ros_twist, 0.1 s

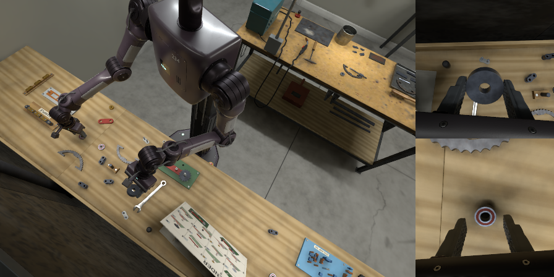R 550 -341 843, 0 0 -100, 51 -86 0, 50. L 490 192 1111, 52 0 -85, 11 -99 6, 49. Base. Camera 453 443 1967, -36 -24 -90, -73 67 11

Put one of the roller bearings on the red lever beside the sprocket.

right_twist: {linear: {x: 0.002, y: -0.004, z: -0.082}, angular: {x: 0.00, y: 0.00, z: 0.00}}
right_gripper: {position: 0.050}
left_twist: {linear: {x: 0.000, y: 0.000, z: 0.000}, angular: {x: 0.00, y: 0.00, z: 0.00}}
left_gripper: {position: 0.043}
cmd_vel: {linear: {x: 0.000, y: 0.000}, angular: {z: 0.00}}
